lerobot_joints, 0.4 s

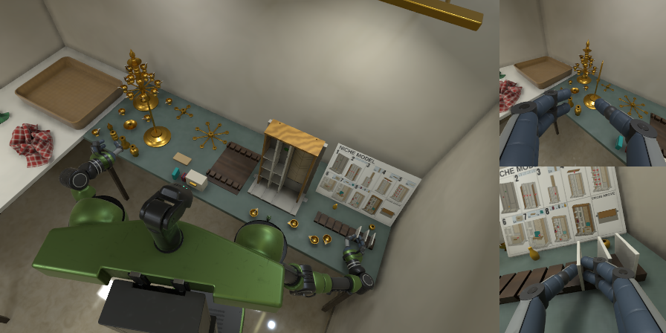R joints 76 26 44 81 -94 -6, 427 -715 845, 91 -32 -26, -36 -93 -12, 3, tips 0 -14 146, 12 6 147, -12 7 147. L joints 49 11 141 70 -97 76, 501 434 1222, 91 25 -34, 26 -97 -1, 34, tips 0 26 145, 12 -25 147, -12 -25 146. Torso joints 633. Base. Camera -217 -183 2276, 56 2 -83, 14 -99 6
{"right_j1.pos": 76.5, "right_j2.pos": 25.5, "right_j3.pos": 43.6, "right_j4.pos": 80.8, "right_j5.pos": -94.1, "right_j6.pos": -6.5, "right_grip.pos": 3, "right_thumb_x.pos": 0.0, "right_thumb_y.pos": -14.1, "right_thumb_z.pos": 145.6, "right_index_x.pos": 11.5, "right_index_y.pos": 5.8, "right_index_z.pos": 147.0, "right_middle_x.pos": -11.5, "right_middle_y.pos": 6.7, "right_middle_z.pos": 146.5, "left_j1.pos": 48.9, "left_j2.pos": 11.0, "left_j3.pos": 141.2, "left_j4.pos": 70.0, "left_j5.pos": -97.0, "left_j6.pos": 76.0, "left_grip.pos": 27, "left_thumb_x.pos": 0.0, "left_thumb_y.pos": 25.6, "left_thumb_z.pos": 145.2, "left_index_x.pos": 11.5, "left_index_y.pos": -25.1, "left_index_z.pos": 146.8, "left_middle_x.pos": -11.5, "left_middle_y.pos": -25.2, "left_middle_z.pos": 146.5, "t1.pos": 633.0, "forward.pos": 0.0, "left.pos": 0.0, "turn_left.pos": 0.0}

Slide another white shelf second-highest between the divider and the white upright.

{"right_j1.pos": 76.7, "right_j2.pos": 24.4, "right_j3.pos": 46.8, "right_j4.pos": 80.9, "right_j5.pos": -94.7, "right_j6.pos": -4.5, "right_grip.pos": 0, "right_thumb_x.pos": 0.0, "right_thumb_y.pos": 7.8, "right_thumb_z.pos": 134.2, "right_index_x.pos": 11.5, "right_index_y.pos": -11.1, "right_index_z.pos": 138.0, "right_middle_x.pos": -11.5, "right_middle_y.pos": -8.1, "right_middle_z.pos": 138.2, "left_j1.pos": 48.9, "left_j2.pos": 11.0, "left_j3.pos": 141.2, "left_j4.pos": 70.1, "left_j5.pos": -97.0, "left_j6.pos": 76.0, "left_grip.pos": 27, "left_thumb_x.pos": 0.0, "left_thumb_y.pos": 25.7, "left_thumb_z.pos": 145.1, "left_index_x.pos": 11.5, "left_index_y.pos": -25.2, "left_index_z.pos": 146.7, "left_middle_x.pos": -11.5, "left_middle_y.pos": -25.3, "left_middle_z.pos": 146.4, "t1.pos": 633.0, "forward.pos": 0.0, "left.pos": 0.0, "turn_left.pos": 0.0}
